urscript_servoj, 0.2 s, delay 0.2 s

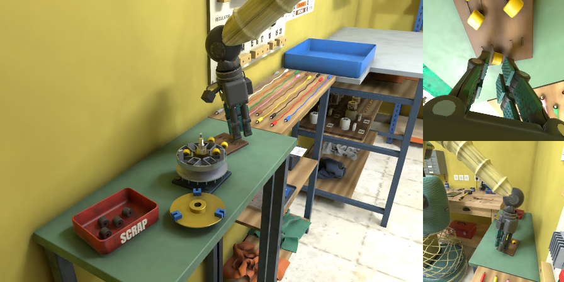R joints 147 10 -6 98 -17 -58 143, 722 -397 891, -16 -13 -98, 60 -80 1, 22. Torso joints 447. Camera 473 424 1294, 33 -83 -46, -93 -37 -1
servoj([2.5731, 0.1812, -0.1132, 1.7038, -0.2927, -1.0052, 2.4903])
rq_move(205)
set_torso([0.447])

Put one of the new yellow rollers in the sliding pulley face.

servoj([2.5747, 0.1806, -0.1130, 1.7021, -0.2914, -1.0083, 2.4894])
rq_move(255)
